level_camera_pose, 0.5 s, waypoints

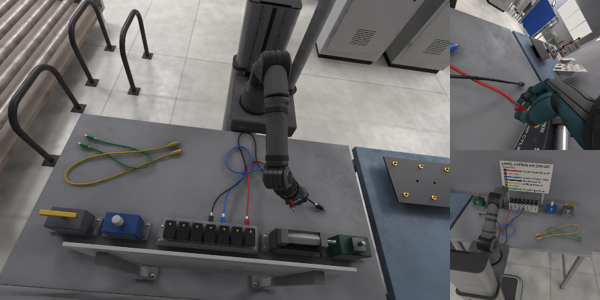R 305 733 256, 1 99 -13, 99 0 12, 10, tips 12 29 104, 21 51 106, 5 52 105. Base. Camera 825, 9 85 52, 99 -11 0
R576683314501599487599500512010t500500500i500500500m500500500 B500500500

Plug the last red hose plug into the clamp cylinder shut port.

R571688312499599487600500493000t502521491i497489496m500490496
